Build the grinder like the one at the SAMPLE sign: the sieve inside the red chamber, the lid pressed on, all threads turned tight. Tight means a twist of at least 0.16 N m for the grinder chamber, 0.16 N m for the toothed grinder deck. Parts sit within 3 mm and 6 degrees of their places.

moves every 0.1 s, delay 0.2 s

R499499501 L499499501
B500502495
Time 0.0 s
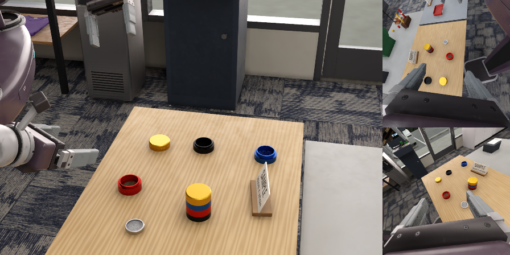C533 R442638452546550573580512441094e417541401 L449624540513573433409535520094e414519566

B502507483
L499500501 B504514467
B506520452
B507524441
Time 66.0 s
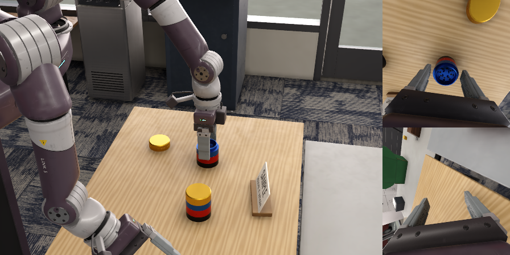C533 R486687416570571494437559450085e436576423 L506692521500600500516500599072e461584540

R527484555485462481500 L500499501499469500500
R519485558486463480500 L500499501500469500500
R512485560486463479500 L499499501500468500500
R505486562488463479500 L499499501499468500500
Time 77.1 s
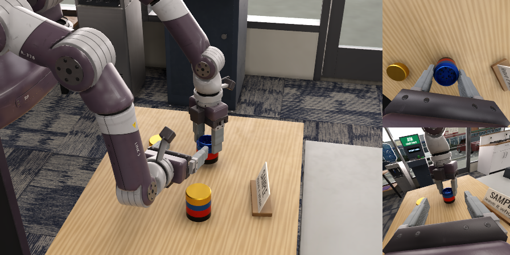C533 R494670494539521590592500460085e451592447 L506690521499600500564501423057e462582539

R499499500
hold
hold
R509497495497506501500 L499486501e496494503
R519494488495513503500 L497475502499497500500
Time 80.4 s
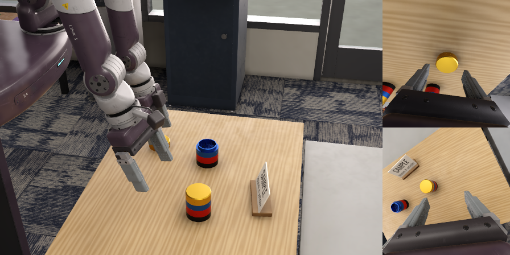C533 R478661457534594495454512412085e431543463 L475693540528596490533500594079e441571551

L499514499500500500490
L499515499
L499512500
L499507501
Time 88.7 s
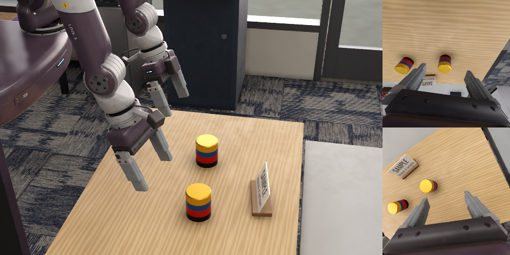C533 R478661457534594495454512412085e431543463 L486664529532594487540500592094e436549550

hold
hold
hold
hold
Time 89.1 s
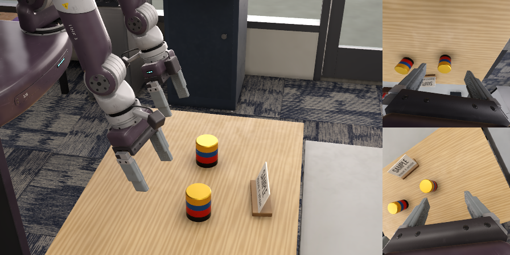C533 R478661457534594495454512412085e431543463 L486664529531594487540500592094e436549550

hold
hold
hold
hold
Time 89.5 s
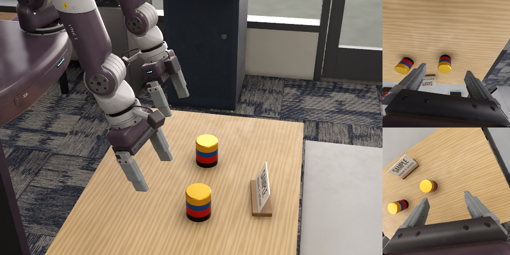C533 R478661457534594495454512412085e431543463 L486664529531594487540500592094e436549550

done
